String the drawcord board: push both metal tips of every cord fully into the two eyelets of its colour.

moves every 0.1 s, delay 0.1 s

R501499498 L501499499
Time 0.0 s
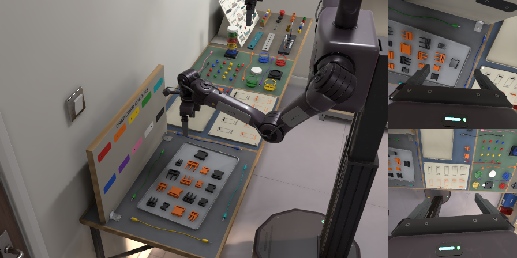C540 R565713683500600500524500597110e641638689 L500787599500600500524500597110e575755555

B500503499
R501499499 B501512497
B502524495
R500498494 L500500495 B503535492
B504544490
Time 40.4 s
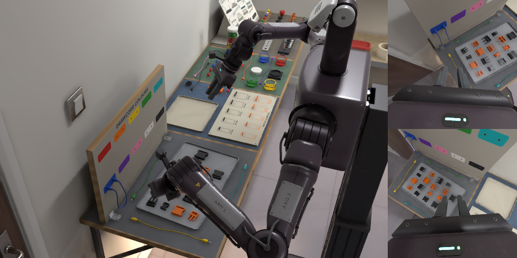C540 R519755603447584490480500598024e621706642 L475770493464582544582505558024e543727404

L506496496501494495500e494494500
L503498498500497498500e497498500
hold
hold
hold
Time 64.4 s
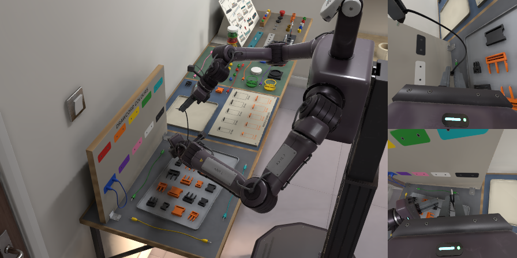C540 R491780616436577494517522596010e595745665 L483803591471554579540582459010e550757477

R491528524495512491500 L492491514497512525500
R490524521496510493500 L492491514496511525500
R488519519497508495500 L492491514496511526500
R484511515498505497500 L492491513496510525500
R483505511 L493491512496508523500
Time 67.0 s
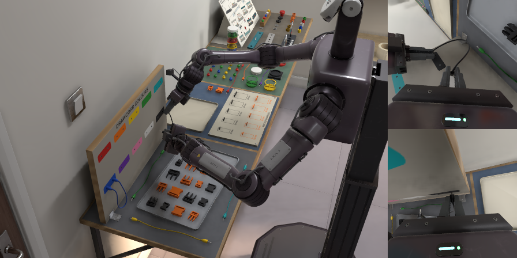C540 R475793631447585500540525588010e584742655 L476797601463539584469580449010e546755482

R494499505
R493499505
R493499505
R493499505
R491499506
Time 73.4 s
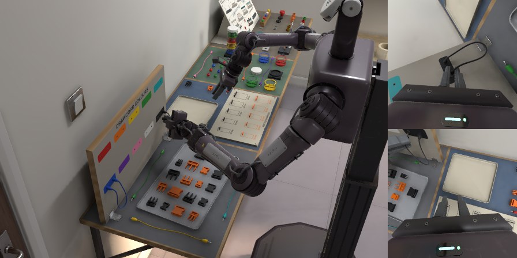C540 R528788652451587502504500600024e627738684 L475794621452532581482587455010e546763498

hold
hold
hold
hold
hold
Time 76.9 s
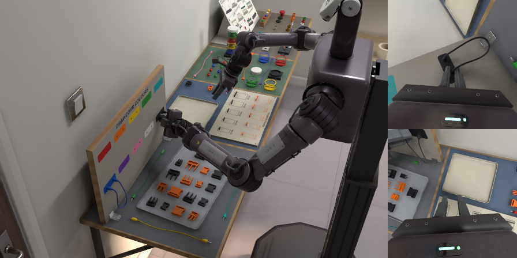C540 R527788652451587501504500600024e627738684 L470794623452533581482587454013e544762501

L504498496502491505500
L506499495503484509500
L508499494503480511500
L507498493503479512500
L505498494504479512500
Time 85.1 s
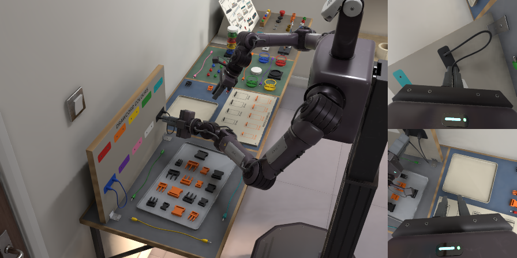C540 R527788652451587502504500600024e627738684 L473793620414509551481586452002e557773515

hold
hold
hold
L500499499
hold
hold
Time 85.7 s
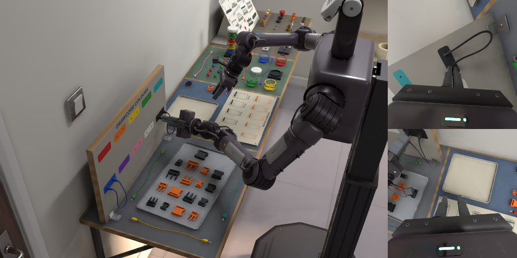C540 R527788652451587502504500600024e627738684 L473793620414509551481586452002e558773514

hold
L500500500500500500522
hold
L500499500
hold
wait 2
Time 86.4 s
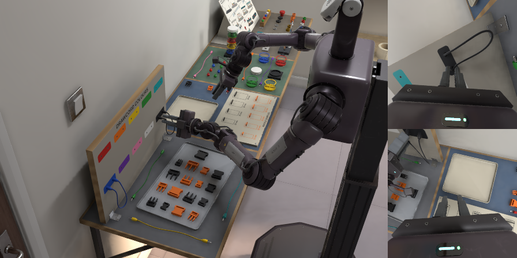C540 R527788652451587502504500600024e627738684 L473793620414509551481585452024e557773514

L502499498
L505499496
L509499494500501499500
L516495489500502499500
L520489483501504498500
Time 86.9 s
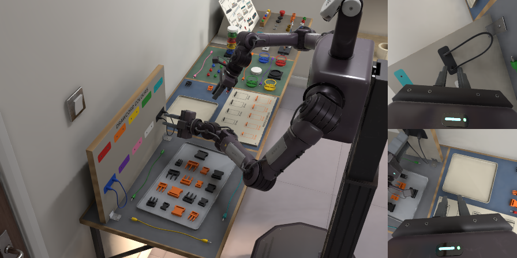C540 R527788652451587502504500600024e627738684 L475793619415510552481586452024e558774510

L517480477502508496500
L510470473503513495536
L505463471503516493500
L502460471502518492500
L501458470502519491500
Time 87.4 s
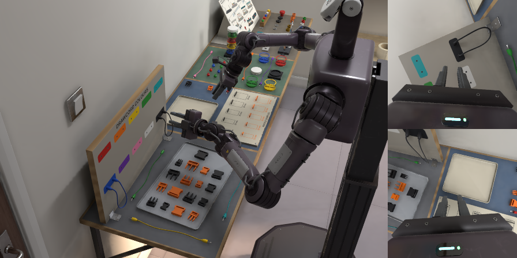C540 R527788652451587502504500600024e627738684 L482778605429516569480589459024e555764482

L502458469501519491500
L503458469500519491500
L503458469499519491500
L503458468498518491500
L502458467498518491500
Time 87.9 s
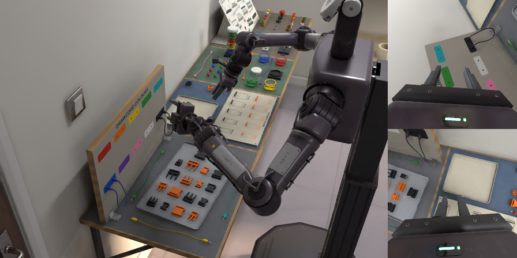C540 R527788652451587502504500600024e627738684 L482756589460525588482592465060e550741462

L502458467497518491500
L502458468497518491500
L500460470497516492500
L495465476497514493500
L486475488498510495500
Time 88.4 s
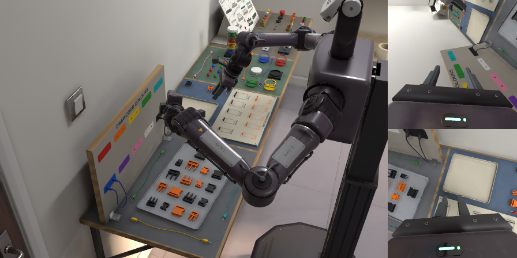C540 R527788652451587502504500600024e627738684 L482735572493535594485592465060e544728461

L477485500499506497500
L471493508
L468496512
L467498514
L468499513
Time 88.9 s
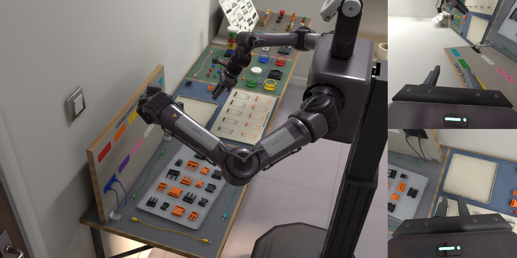C540 R527788652451587502504500600024e627738684 L467730574502536593486593465060e531721478

L469500512
L472499511
L480499509
L488499505
hold
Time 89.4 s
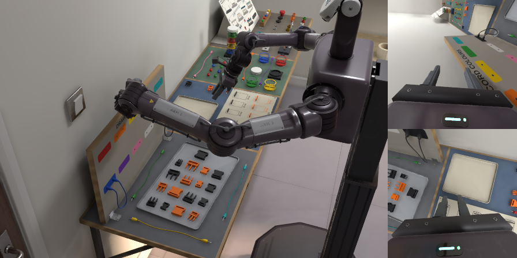C540 R527788652451587502504500600024e627738685 L452730581502536593486592465060e524711495

hold
hold
hold
hold
hold
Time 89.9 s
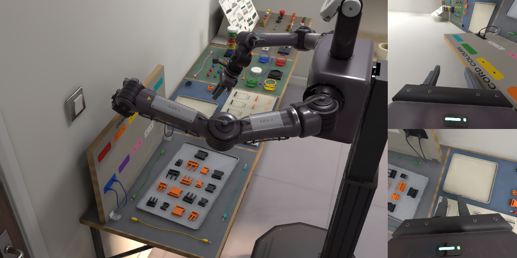C540 R527788652451587502504500600024e627738684 L451730581502536593486592464060e524711495

L503500501
L504500501
hold
hold
hold
R505497497500498500500 L509499498
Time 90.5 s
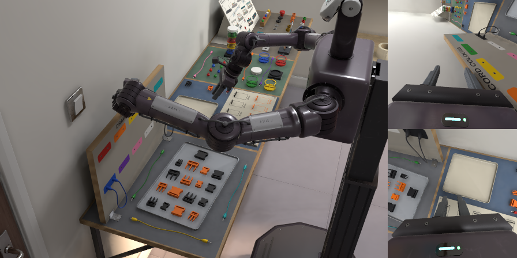C540 R527788652451587502504500600024e627738684 L451730581502536593486592464060e524711495

R510493493500497501500 L517499495
R516488489500494502500 L528499490
R521484485500492502500 L537499486
R522482484500491502500 L541499484
R521483485500491502500 L542500484500500499500
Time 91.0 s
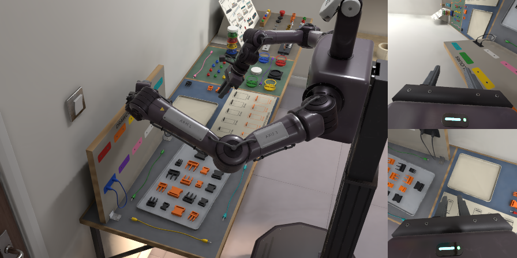C540 R536782645448585496492500600024e634734687 L466730575501536593486592464060e532723477

R516488490500493502500 L537503487498498496500
R511493494500496501500 L530508490497495493464
R505496497 L522513493496491488500
L516516494494488484500
L513518494494486483500
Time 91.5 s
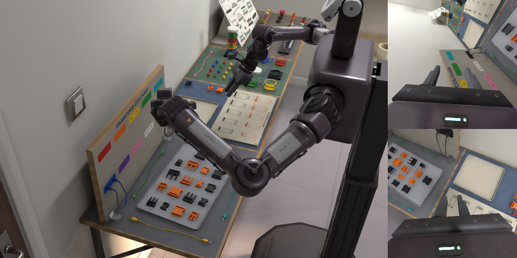C540 R540778642447585492485500599024e637732688 L480736569496543590508590457060e542727464

L512519494494485483500
L513518494495484483500
R502499500 L513518494495484483500
L513518493495484483500
L513519494495483483500
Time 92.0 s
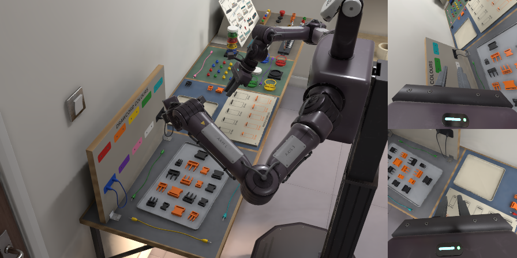C540 R540778642447585492485500599024e637731688 L486746566486556582549576457024e547728458

L513519494496482483500
L513518494497482484500
L513518493497482484500
L513518493497482484500
L513518493497481485500
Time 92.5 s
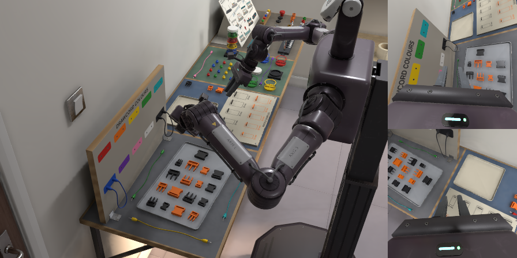C540 R540778642447585492485500599024e637732688 L493757562478567571581553475024e551728455

L513518493497480485500
L513518493498480485500
L514518493498480485500e499501501
L514519493498480485500e498502502
L513517493498479486500
